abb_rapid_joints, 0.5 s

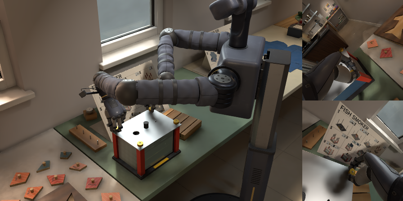R joints 92 -2 -103 108 67 -108 147, 412 48 185, 1 0 -100, 79 -61 1, 16, tips 15 31 124, 24 59 125, 7 65 126, -10 43 56, -22 42 51. L joints 96 30 -112 79 107 -110 -169, 502 251 181, -3 0 -100, 82 -57 -3, 1, tips 26 -40 122, 23 -53 123, 6 -58 124, -10 -43 56, -22 -41 51. Torso joints 763. Base. Camera -75 1307 1062, 30 -79 -53, -94 -35 -1
T_ROB_R: MoveAbsJ [92.3,-2.2,-103.3,107.6,67.4,-108.1,146.5], vmax, fine, tool0;
T_ROB_R: g_MoveTo 16.4;
T_ROB_R: Set_thumb [14.9,30.9,123.9];
T_ROB_R: Set_index [23.9,59.2,124.7];
T_ROB_R: Set_middle [7.2,65.4,125.9];
T_ROB_R: Set_ring [-9.8,43.5,55.7];
T_ROB_R: Set_little [-22.0,41.8,50.9];
T_ROB_L: MoveAbsJ [95.5,30.5,-111.5,78.7,106.6,-110.5,-168.9], vmax, fine, tool0;
T_ROB_L: g_MoveTo 0.7;
T_ROB_L: Set_thumb [26.0,-40.1,121.9];
T_ROB_L: Set_index [22.8,-53.2,123.4];
T_ROB_L: Set_middle [5.7,-58.4,124.4];
T_ROB_L: Set_ring [-9.9,-42.9,55.9];
T_ROB_L: Set_little [-21.7,-41.4,50.7];
Set_torso [762.8];
Set_base [0.0,0.0,0.0];

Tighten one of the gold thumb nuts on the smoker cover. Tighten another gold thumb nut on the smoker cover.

T_ROB_R: MoveAbsJ [95.3,4.1,-106.4,117.0,58.0,-96.2,129.1], vmax, fine, tool0;
T_ROB_R: g_MoveTo 24.0;
T_ROB_R: Set_thumb [15.1,26.2,124.2];
T_ROB_R: Set_index [24.2,63.9,125.0];
T_ROB_R: Set_middle [6.9,69.5,125.9];
T_ROB_R: Set_ring [-9.9,43.7,55.5];
T_ROB_R: Set_little [-21.5,41.4,50.9];
T_ROB_L: MoveAbsJ [93.7,32.1,-108.3,74.1,115.2,-107.8,-150.6], vmax, fine, tool0;
T_ROB_L: g_MoveTo 33.3;
T_ROB_L: Set_thumb [15.2,-21.1,124.9];
T_ROB_L: Set_index [23.9,-70.8,125.7];
T_ROB_L: Set_middle [6.4,-71.1,125.8];
T_ROB_L: Set_ring [-9.8,-40.5,62.6];
T_ROB_L: Set_little [-20.9,-39.4,59.4];
